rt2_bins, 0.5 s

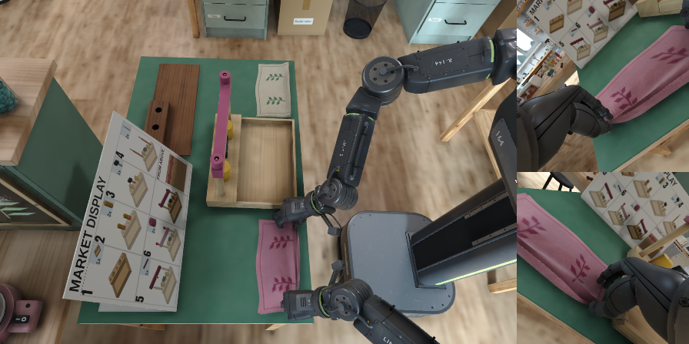R 552 48 780, 0 1 -100, 100 2 0, 32, tips 13 17 105, 20 62 106, 5 62 105, -8 34 55, -18 33 49. L 546 254 778, 1 0 -100, -100 -3 -1, 0, tips 11 -30 105, 20 -41 105, 4 -41 106, -9 -36 47, -18 -35 43. Base. Camera 664 351 1644, -2 -47 -88, -100 -3 4

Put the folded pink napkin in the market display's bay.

0 124 139 121 127 128 128 145 128 128 128 128 128 128 128 128 128 128 128 128 128 128 128 128 128 128 128 128 128 255 128 128 128 128 128 128 128 128 128 128 128 128 128 128 128 128 128 128
